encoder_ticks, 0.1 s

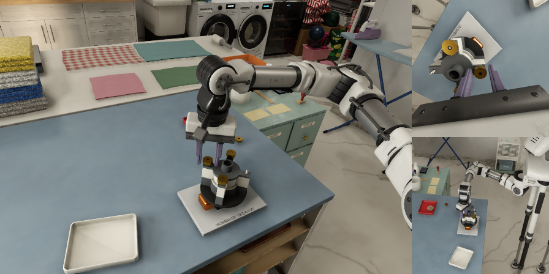R joints 28 94 -79 115 -82 98 -61, 618 219 142, 0 0 -100, 51 86 0, 33. Torso joints 678. Base. Camera 189 476 582, 70 -40 -60, -45 -89 7
2362,3118,1146,3357,1119,3164,1354,33,678,0,0,2048

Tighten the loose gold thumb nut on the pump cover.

2363,3122,1143,3357,1120,3160,1012,33,678,0,0,2048
